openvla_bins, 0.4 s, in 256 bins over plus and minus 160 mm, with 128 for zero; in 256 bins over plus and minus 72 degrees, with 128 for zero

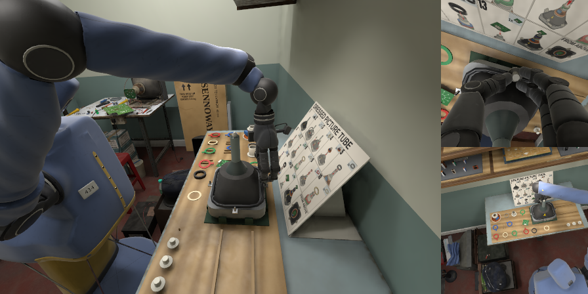R 146 88 681, 9 92 39, 13 38 -92, 9, tips 0 -15 176, 15 18 178, -15 14 178. Base. Camera 522, -8 -88 -48

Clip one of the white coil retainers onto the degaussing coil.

129 138 133 128 128 128 0 128 128 128 128 128 128 128 128 128 128 128 128
